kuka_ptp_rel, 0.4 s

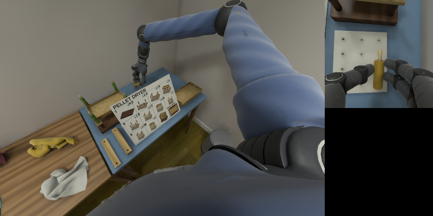R joints 99 30 -110 88 -61 18 129, 854 -80 897, -3 29 -96, 93 36 8, 17, tips 0 -20 176, 15 20 178, -15 19 178. Torso joints 676. Base. Camera 128 -30 1483, 57 -20 -80, -33 -94 0

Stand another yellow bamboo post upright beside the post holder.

PTP_REL {A1 -4.99, A2 6.78, A3 4.46, A4 -4.66, A5 6.86, A6 10.15, A7 -3.69}
GRIP(2.2)
